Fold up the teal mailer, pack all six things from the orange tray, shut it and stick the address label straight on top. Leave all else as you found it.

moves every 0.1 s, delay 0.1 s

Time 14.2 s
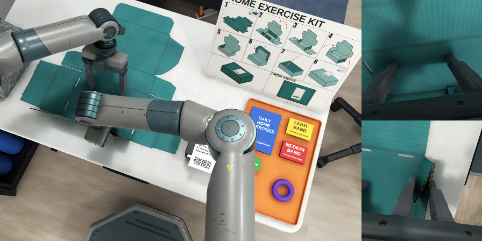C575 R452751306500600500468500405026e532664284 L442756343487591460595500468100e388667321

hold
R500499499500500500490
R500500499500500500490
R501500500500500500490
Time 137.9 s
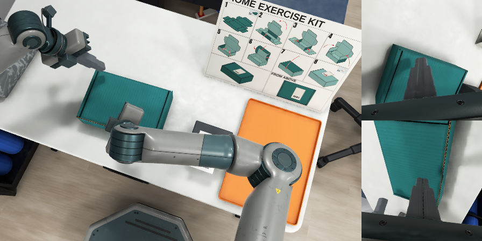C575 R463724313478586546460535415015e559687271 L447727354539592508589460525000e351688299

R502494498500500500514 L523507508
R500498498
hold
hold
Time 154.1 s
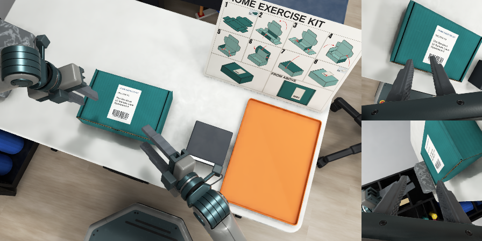C575 R480717298435528571486587452060e561746191 L438715324524597508594475524042e348683299

L483488504
hold
hold
hold
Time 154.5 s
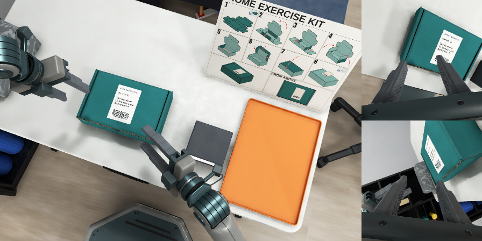C575 R480717298435529571486587452060e561746191 L432711326524597508594475524060e342678296

hold
hold
hold
hold
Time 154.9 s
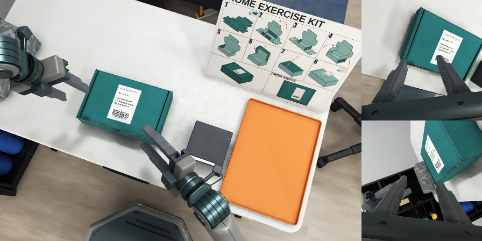C575 R480717298435529571486587452060e561746191 L432711326524597508594475524060e342678296

hold
hold
hold
hold
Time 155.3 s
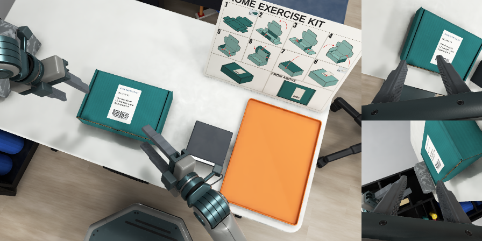C575 R480717298435529571486587452060e561746191 L432711326524597508594475524060e342678296

done
